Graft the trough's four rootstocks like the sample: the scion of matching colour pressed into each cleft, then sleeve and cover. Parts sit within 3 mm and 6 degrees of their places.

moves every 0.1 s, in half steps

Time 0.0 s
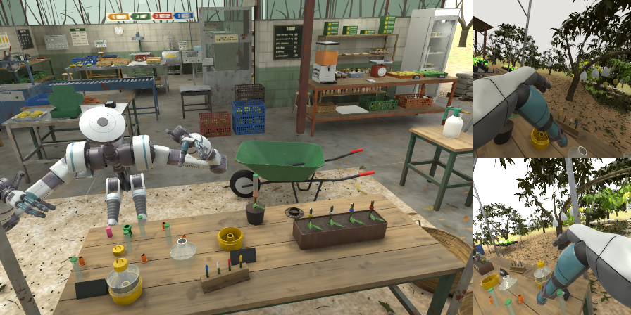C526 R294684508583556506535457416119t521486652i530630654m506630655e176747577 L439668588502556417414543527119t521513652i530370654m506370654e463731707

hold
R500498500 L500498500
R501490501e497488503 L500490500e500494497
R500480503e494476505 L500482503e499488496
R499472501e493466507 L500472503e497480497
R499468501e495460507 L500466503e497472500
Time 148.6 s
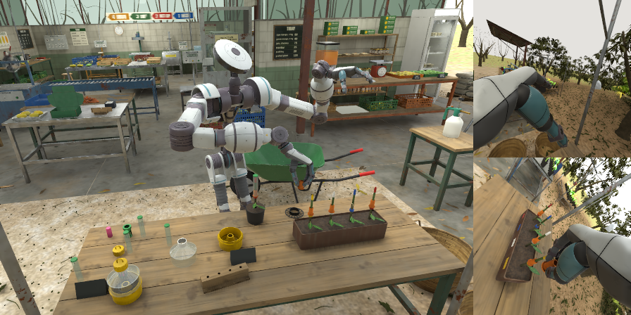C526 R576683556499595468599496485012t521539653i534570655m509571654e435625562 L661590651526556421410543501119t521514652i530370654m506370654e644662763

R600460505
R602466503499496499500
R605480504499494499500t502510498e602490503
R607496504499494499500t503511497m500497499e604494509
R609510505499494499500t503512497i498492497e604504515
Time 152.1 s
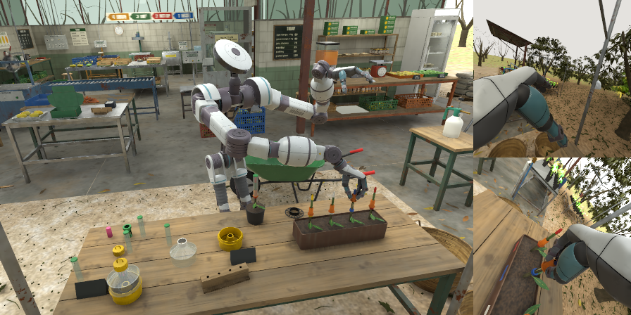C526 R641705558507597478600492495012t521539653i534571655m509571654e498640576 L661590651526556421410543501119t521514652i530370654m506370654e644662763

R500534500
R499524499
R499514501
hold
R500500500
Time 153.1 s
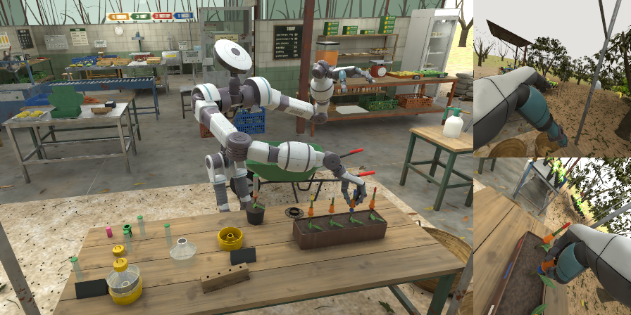C526 R640715558507598479600492495012t521539653i534571655m509571655e499645577 L661590651526556421410543501119t521514652i530370654m506370654e644662763

R501528499t502505499i499495498m500498499
R500516500501500499500t501502500i500498500m500499500
R500508500t500499500i500501500m500501500
hold
Rt500499500i500501500m500502500
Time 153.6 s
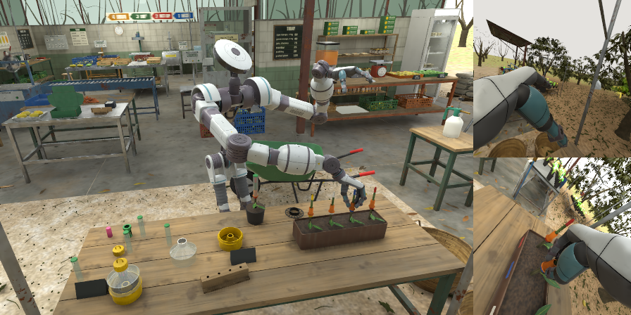C526 R640718558507598480600492495015t521537653i534572655m509572655e499648578 L661590652526556421410543501119t521514652i530370654m506370654e644662763

Ri500501500
Rt500497500i500503500m500504500
Rt500493500i499509500m500509500
Rt500491500i500512500m500511500
Rt500494500
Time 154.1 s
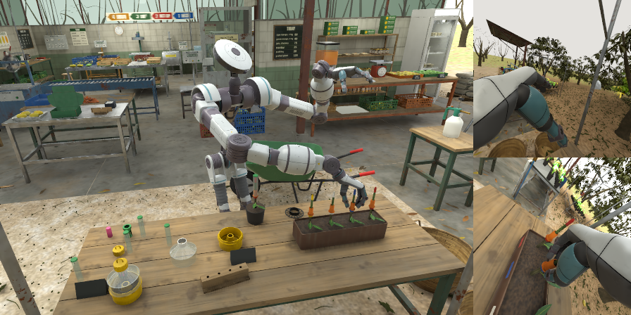C526 R640718558507598480600492495032t521530653i533582655m509582655e499648578 L661590651526556421410543501119t521514652i530370654m506370654e644662763

Rt501498500
Rt501502500i500501499
R500490500
R500474500e499478493
R500446500
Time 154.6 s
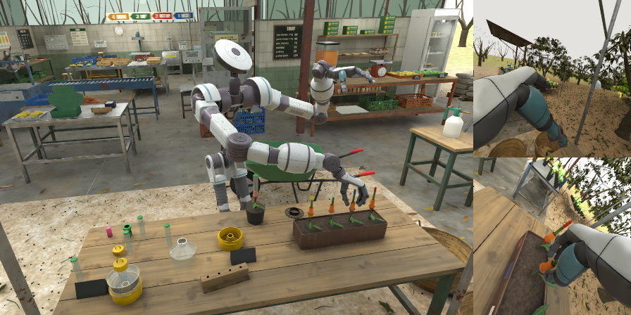C526 R641714558507598480600492495033t522531653i534584654m509585655e499646577 L661590651526556421410543501119t521514652i530370654m506370654e644662763

R500420500
R500400500
R497392500e494440487
R479402500501504501500t500496500i500504500m500504500
R445424498500514503500i500505500
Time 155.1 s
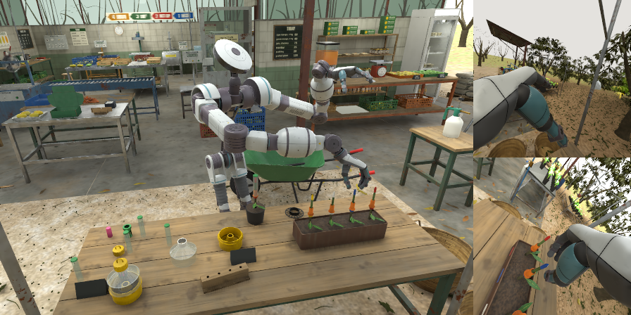C526 R638689558506598480599492493037t521530653i534586654m509587655e496632574 L661590652526556421410543501119t521514652i530370654m506370654e644662763

R412452495500522503500t500496500m500504500
R396466491500526503500e412472463
R390476490501528504500e408476469
R390480493501528504500e411480475
R391484495501528504500e409484479
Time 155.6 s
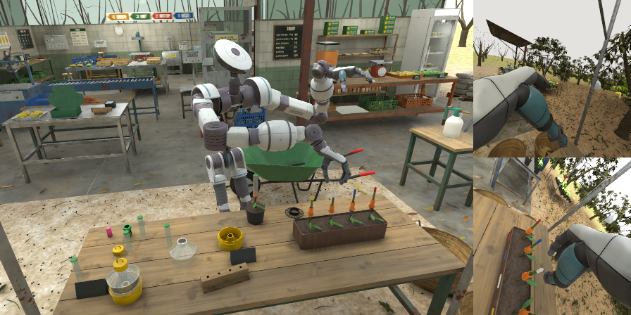C526 R613682556500598479596494471042t521527653i534589654m509589655e473626565 L661590651526556421410543501119t521514652i530370654m506370654e644662763

R388488494501526504500e410486483
R387496493501528504500e413490486
R389500492501530504500e417492491
R389510492501532504500e421498495
R389514492501530504500e424500498
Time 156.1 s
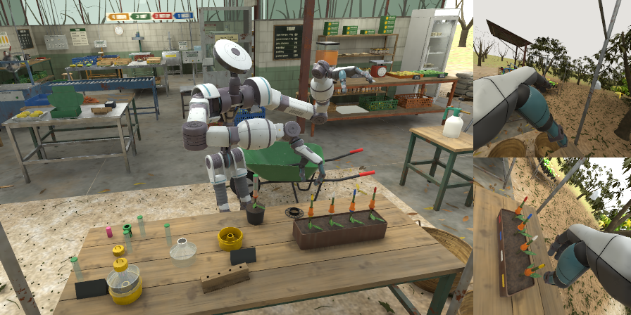C526 R580681554493598480584495445042t521527653i534589654m509589655e450624562 L661589651526556421410543501119t521514652i530370654m506370654e644662763

R390520493500530506500e422504499
R390522493500530506500e425506502
R390520493501530504500e423504507
R389518492501528504500e423504509
R389522492501528504500e424506511
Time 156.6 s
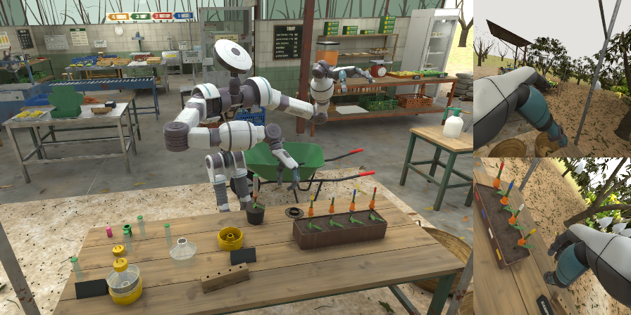C526 R551685553486598483567497426042t521527653i534589654m509589655e429625563 L661590651526556421410543501119t521514652i530370654m506370654e644662763

R389522492501528504500e424506514
R389522492500530506500e424504517
R389522492500530506500e425504521
R390522493501528504500e425504524
R390522493501528504500e423504525
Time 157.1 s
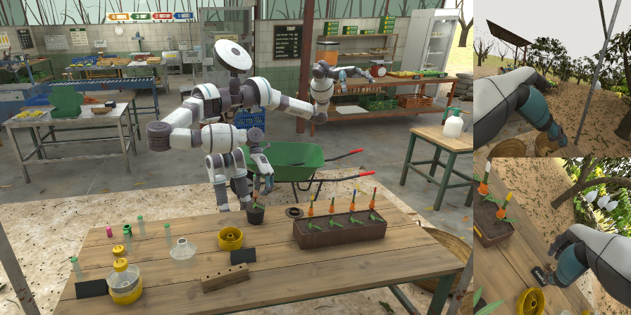C526 R525690551480597487548498412042t521527653i534589654m509589655e408626568 L661590652526556421410543501119t521514652i530370654m506370654e644662763

R389524492501528504500e426504528
R389526492501528504500e427504532
R391528492501528504500e427504535
R391532492500528506500e433504535
R393532493500528506500e434504537
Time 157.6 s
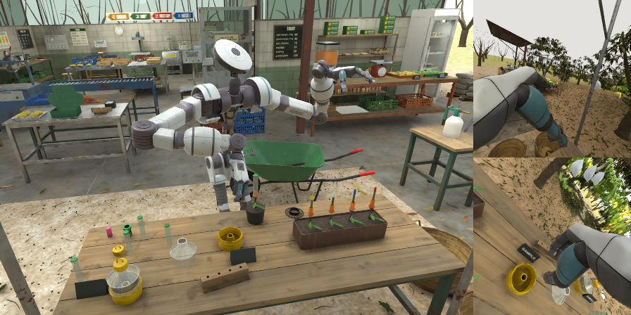C526 R492698549475597494521500402042t521527653i534589654m509589655e388627577 L661590652526556421410543501119t521514652i530370654m506370654e644662763

R393536493501528504500e432504541
R394536492500528503500e436500543
R394536492500528503500
R394536492501528504500
R394536492501528504500
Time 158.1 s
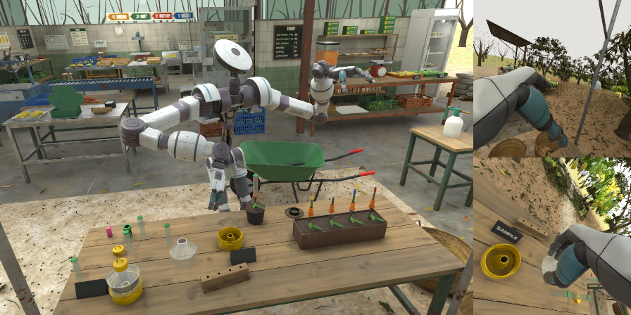C526 R464707548472596502496501400042t521527653i534589654m509589655e370628589 L661590652526556421410543501119t521514652i530370654m506370654e644662763

R394536492500526503500
R394536492498526504500
R394536492498528504500
R394536492500528503500
R394536492500526503500
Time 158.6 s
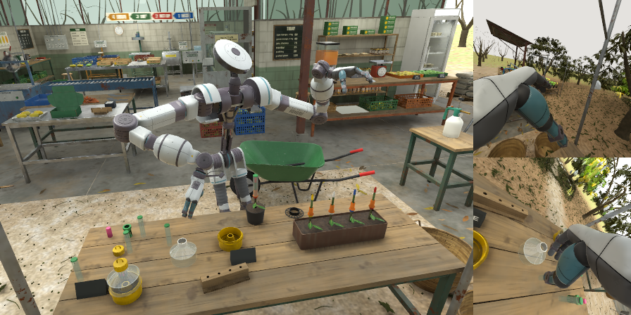C526 R436717546471595509471500404042t521527653i534589654m509589655e357626601 L661590651526556421410543501119t521514652i530370654m506370654e644662763

R394536492500526503500
R396536494500526503500
R400534492500526503500
R415528495500522503500
R438520493500516503500
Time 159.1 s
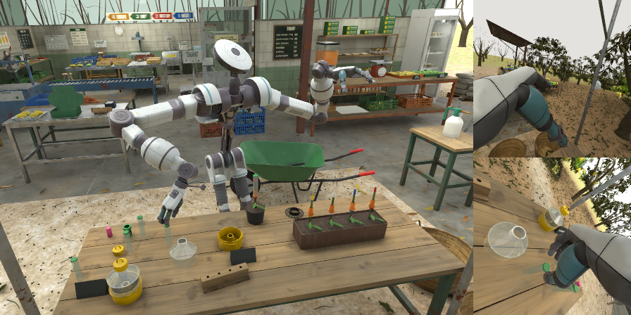C526 R410725545472595515451499413042t521527653i534589654m509589655e349623611 L661590651526556421410543501119t521514652i530370654m506370654e644662763

R465512496500508503500
R486504499499504501500
hold
hold
hold
R501516499
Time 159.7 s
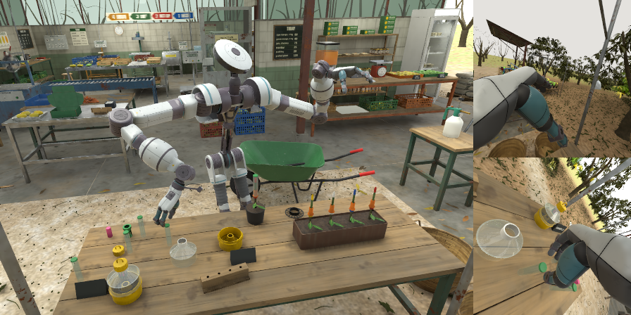C526 R407726545471595515449498414042t521527653i534589654m509589655e348623612 L661590652526556421410543501119t521514652i530370654m506370654e644662763

R501532499
R501548501
R500552503501498499500t500503500i500499500m500498500
R500546503t500506500i500496500m500495500
R500532500500500500500m500495500
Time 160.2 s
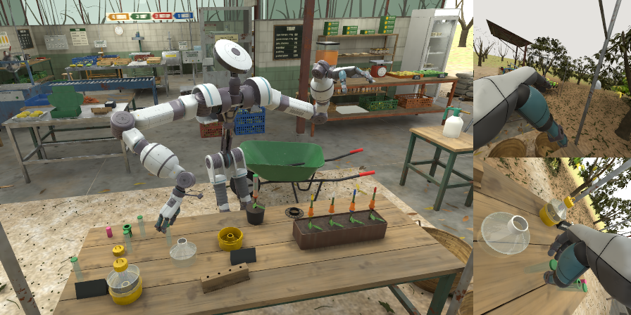C526 R407737545472595516449499414039t521529653i534588654m509588655e351626609 L661590651526556421410543501119t521514652i530370654m506370654e644662763

R501516501t500505500i500496500m500495500
Rt500504500i500496500m500495500
R500500500t500504500i500496500m500495500
Rt500504500i500496500m500495500
Rt500504500i500496500m500495500
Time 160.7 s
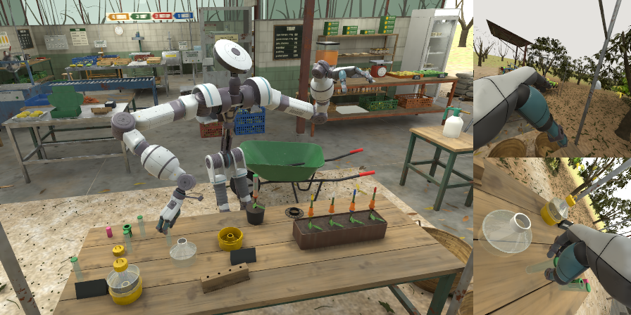C526 R408739545471595516449499414025t522536653i534582654m509580655e352627608 L661590652526556421410543501119t521514652i530370654m506370654e644662763

Rt500504500i500496500m500494500
Rt500499500i500496501m500500499
Ri500496500
R500498500i500495500m500501499
R500484500t500502500i500499500m500499500
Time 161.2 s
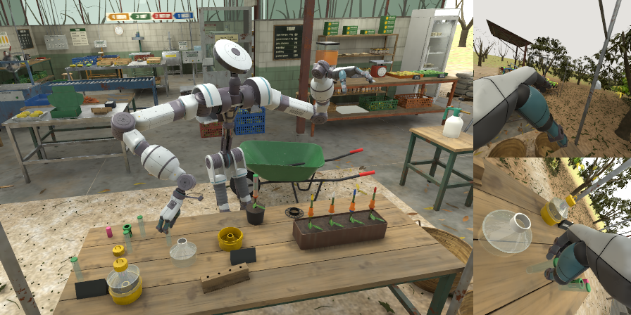C526 R408739545471595516449499414023t522535654i534576655m509579654e352627608 L661590651526556421410543501119t521514652i530370654m506370654e644662763

R503464500t500507498i500498499m500497499
R513438499500496500500t500509498i499498499
R524418500500490500500t500507498
R537406502500486500500t500507499i499497499m500497499
R545404503500486500500t501508498i499496499m500496499
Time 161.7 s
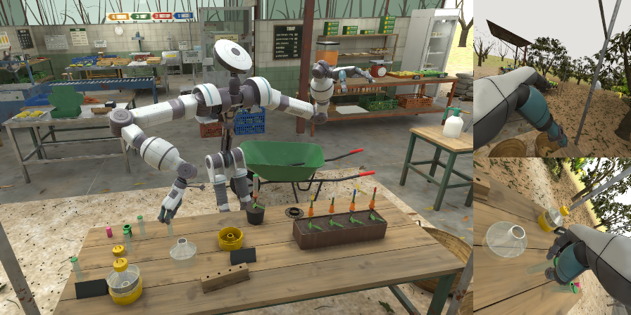C526 R412722545471595514454499411020t521537653i534577655m509578654e348623612 L661590651526556421410543501119t521514652i530370654m506370654e644662763

R549404502500484500500t501509498
R551406500501484501500t501510498i499495499m500495499
R559412501501484501500t501510497
R569422503500484500500m499495498
R572444503500478500500
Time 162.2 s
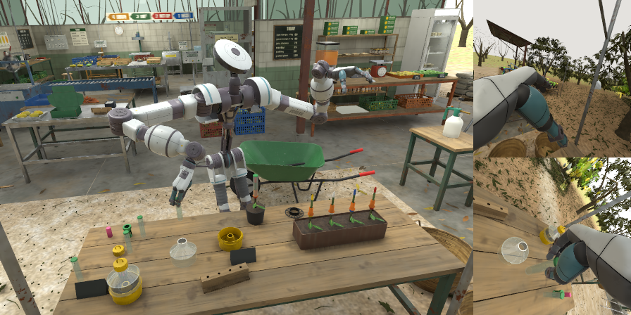C526 R427698545469595509468498405019t522538653i533576655m509578655e349621610 L661590652526556421410543501119t521514652i530370654m506370654e644662763

R572466503501470501500t501510498
R585478502501466499500e528506465
R599480503501464499500e537500454
R607480504500462500500e543502449
R609482505500462500500
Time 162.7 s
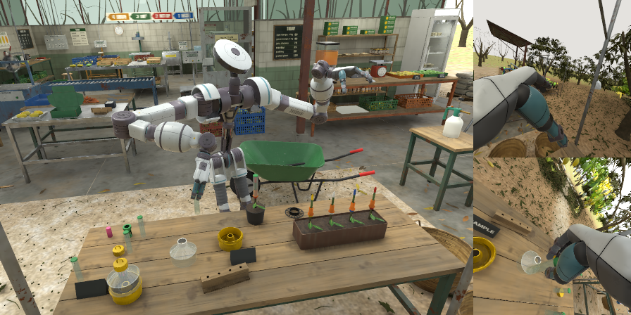C526 R451691546467595499498499400019t522538653i533576655m508578654e358622600 L661590652526556421410543501119t521514652i530370654m506370654e644662763

R606482505499464499500
R606478505500464497500
R606478505500464497500
R605480504501464499500e557498453
R606480502500464500500e558496454
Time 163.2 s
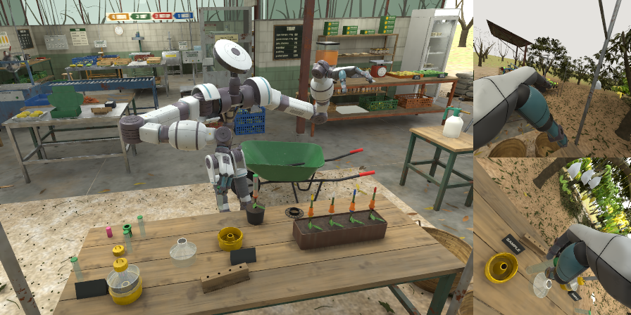C526 R479686547470595489531499405019t522538653i533576655m508578654e373624587 L661590652526556421410543501119t521514652i530370654m506370654e644662763

R606480502499464499500e561496457
R606480505500462497500
R604484506501462499500
R605478504500464497500
R605480504500464497500e562494467
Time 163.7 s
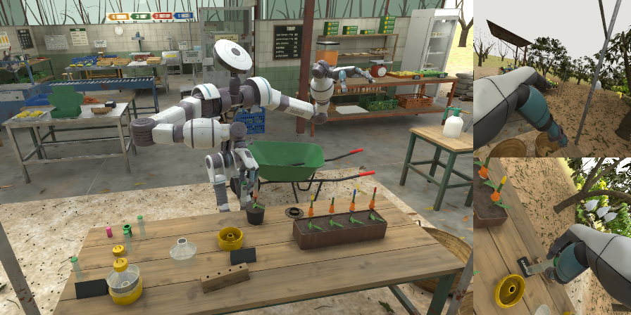C526 R508681547475595480561499421019t522538653i533576655m508578654e390624576 L661590652526556421410543501119t521514652i530370654m506370654e644662763

R605480504500464497500e563490468
R605478504499462499500e566492471
R605480504499462499500e565496474
R603480502500464497500e567494476
R605482504501464499500e568494477
